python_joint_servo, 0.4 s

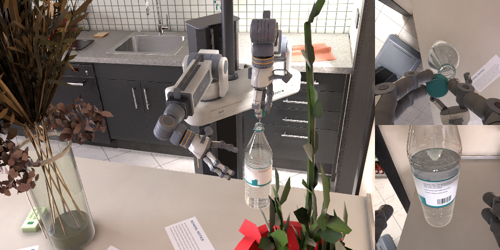R joints 47 85 16 61 -93 -8, 486 -328 166, 58 66 -48, 76 -65 1, 119, tips 0 -69 146, 12 67 147, -12 67 147. L joints -40 114 273 0 -113 165, 535 -244 353, 0 -1 -100, 56 -83 1, 21, tips 0 21 145, 12 -13 146, -12 -20 146. Torso joints 680. Camera 1329 -845 918, -78 35 -52, 45 89 -9
right.servo_j([0.825, 1.488, 0.016, 1.064, -1.628, -0.134])
right.gripper.move(0.119)
right.move_thumb(0.000, -0.069, 0.146)
right.move_index(0.012, 0.067, 0.147)
right.move_middle(-0.012, 0.067, 0.147)
left.servo_j([-0.706, 1.985, 0.273, 0.003, -1.976, 2.876])
left.gripper.move(0.021)
left.move_thumb(0.000, 0.021, 0.145)
left.move_index(0.012, -0.013, 0.146)
left.move_middle(-0.012, -0.020, 0.146)
torso.move(0.680)

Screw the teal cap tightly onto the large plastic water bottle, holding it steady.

right.servo_j([0.724, 1.487, 0.015, 1.073, -1.547, -0.090])
right.gripper.move(0.106)
right.move_thumb(0.000, -0.063, 0.146)
right.move_index(0.012, 0.060, 0.147)
right.move_middle(-0.012, 0.060, 0.147)
left.servo_j([-0.714, 1.985, 0.272, -0.007, -1.979, 2.872])
left.gripper.move(0.006)
left.move_thumb(0.000, 0.004, 0.138)
left.move_index(0.012, -0.001, 0.141)
left.move_middle(-0.012, -0.004, 0.140)
